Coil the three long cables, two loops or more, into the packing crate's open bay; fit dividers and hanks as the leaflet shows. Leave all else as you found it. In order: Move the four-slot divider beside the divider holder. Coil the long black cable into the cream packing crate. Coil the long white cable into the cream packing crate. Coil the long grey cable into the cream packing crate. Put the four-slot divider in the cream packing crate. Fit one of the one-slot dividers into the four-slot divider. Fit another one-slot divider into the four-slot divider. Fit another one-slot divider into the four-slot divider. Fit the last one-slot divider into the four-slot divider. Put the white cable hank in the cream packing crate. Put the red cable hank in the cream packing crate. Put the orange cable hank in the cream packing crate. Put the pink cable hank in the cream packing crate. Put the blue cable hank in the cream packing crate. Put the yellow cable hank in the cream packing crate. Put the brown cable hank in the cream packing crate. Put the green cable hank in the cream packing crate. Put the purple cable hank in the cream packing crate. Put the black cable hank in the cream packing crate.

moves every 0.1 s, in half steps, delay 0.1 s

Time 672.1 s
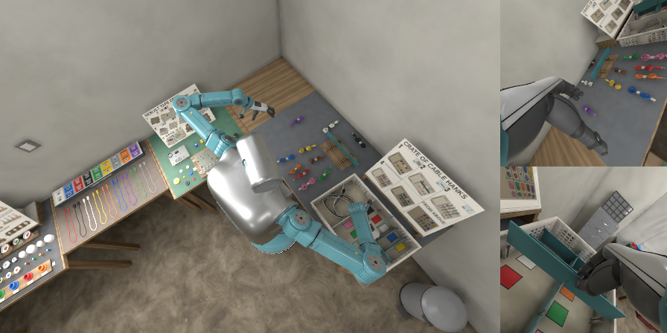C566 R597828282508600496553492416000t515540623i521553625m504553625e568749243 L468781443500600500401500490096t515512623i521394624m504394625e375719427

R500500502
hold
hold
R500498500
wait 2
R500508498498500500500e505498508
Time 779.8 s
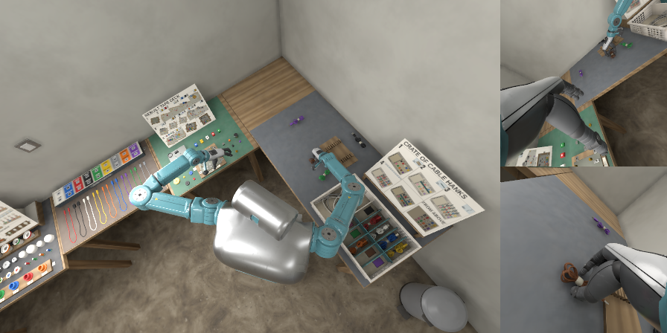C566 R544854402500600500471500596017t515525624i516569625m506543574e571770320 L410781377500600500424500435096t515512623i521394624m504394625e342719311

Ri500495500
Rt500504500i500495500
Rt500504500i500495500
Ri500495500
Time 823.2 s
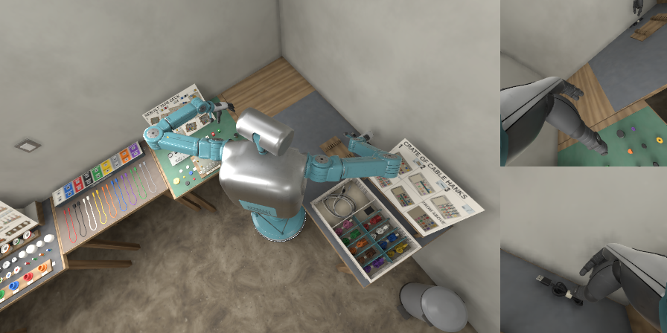C566 R616838425506594534589480540015t515525625i516568625m507543574e607752345 L412781451500600500424500435096t515512623i521394624m504394625e344719385

R508560503500494500500e490528529
R502552502
R500540502
R500524500
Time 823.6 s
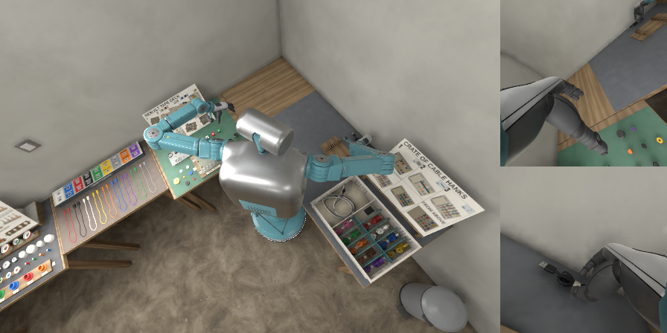C566 R618852426504594534587480545015t515525625i516568625m507543574e604758350 L412781451500600500424500435096t515512623i521394624m504394625e344719385

hold
R500502498
hold
Rt499504500i499498500
Rt499506500i499496500
Ri500496500
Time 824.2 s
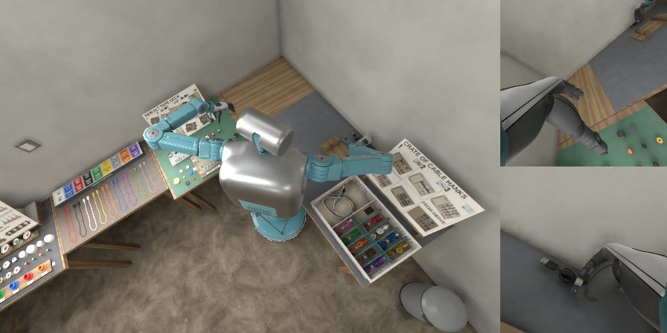C566 R618853426504594534587480544015t516526625i515568625m507543574e604760351 L412781451500600500424500435096t515512623i521394624m504394625e344719385

Rt500505500i501495500
Rt500505500i501495500
Rt500505500i500495500
Rt500505500i500495500
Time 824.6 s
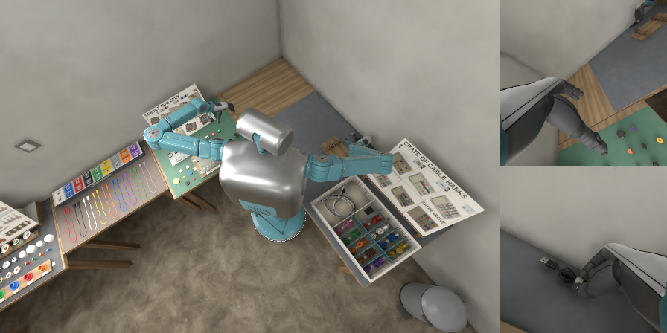C566 R618853426504594534587480544005t515533625i516562625m507543574e604760351 L412781451500600500424500435096t515512623i521394624m504394625e344719385

Rt500502499i500498499
Rt501506498i501495498m500500499
Rt501509497i502491497m500500497
Rt501511497i502490497
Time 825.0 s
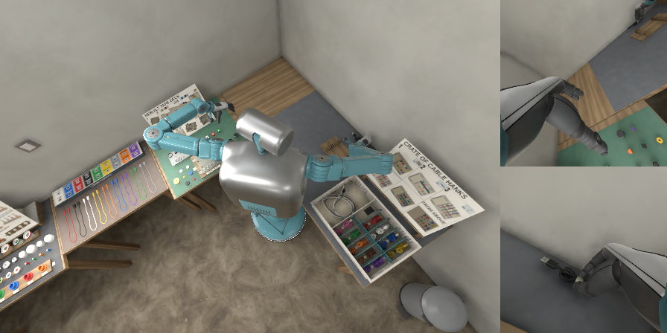C566 R618853426504594534587480544003t515534625i515561626m507543574e604760351 L412781451500600500424500435096t515512623i521394624m504394625e344719385

Rm500500497
Rm500500497
Rm500500497
Rm500500497
R498496500
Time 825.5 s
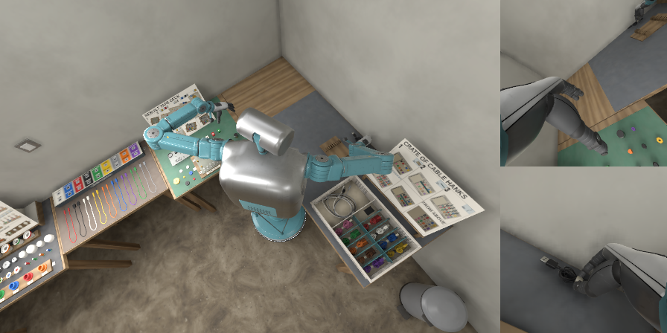C566 R618853426504594534587480544001t515535624i516560625m507544569e604760351 L412781451500600500424500435096t515512623i521394624m504394625e344719385

R494474496m500500497
R485448493
R468428480m500500497
R450418470
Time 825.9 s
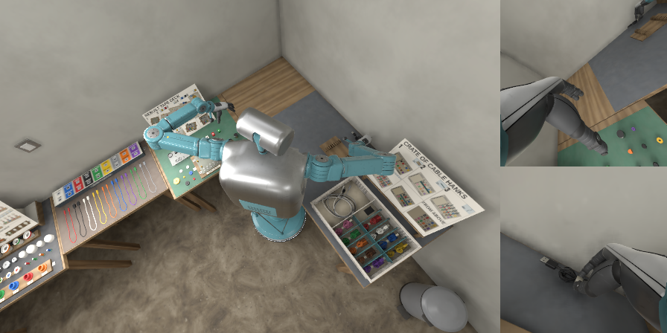C566 R616848425504594534587480544001t515535624i516560625m507544566e605757349 L412781451500600500424500435096t515512623i521394624m504394625e344719385

R443416458
R444420448498504504500m500501498
R451430429485518517500
R457442409470532530500
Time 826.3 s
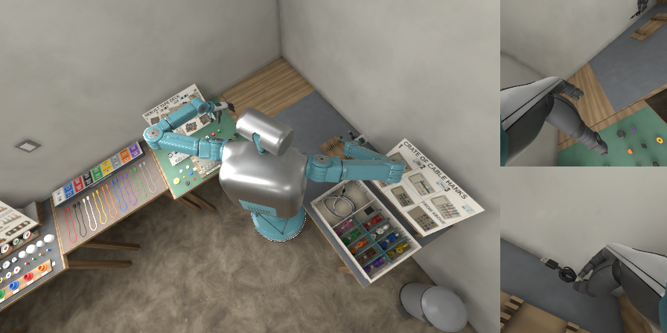C566 R606833418504594534588480544001t515535624i516560625m507544564e607748337 L412781451500600500424500435096t515512623i521394624m504394625e344719385

R464454392463540537500
R469464384461542539500
R479472381459542539500
R485476379459542539500e483472433
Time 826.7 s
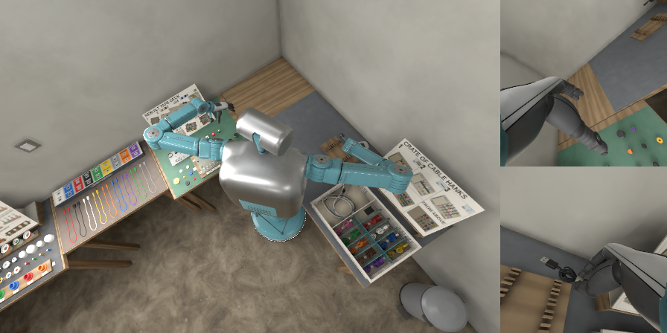C566 R597821397490598515597507523002t515535624i516560625m507545563e607739324 L412781451500600500424500435096t515512623i521394624m504394625e344719385

R491480376461542539500e475478430
R497486376463542537500
R505490373468546522500
R509494373474548506500
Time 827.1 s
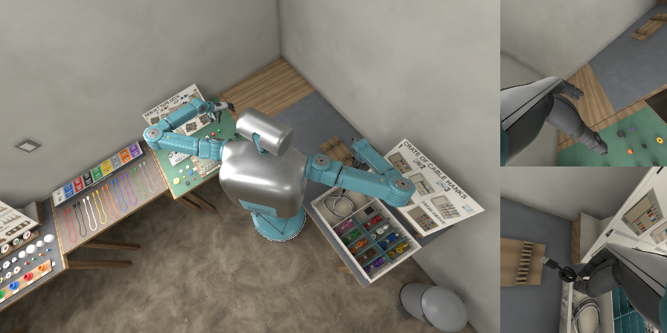C566 R594816371464593495593535488002t515535624i516560625m507545563e602733309 L412781451500600500424500435096t515512623i521394624m504394625e344719385

R513498373478550496500e455474431
R517502372477550492500
R523506376479550491500
R529512380479548491500
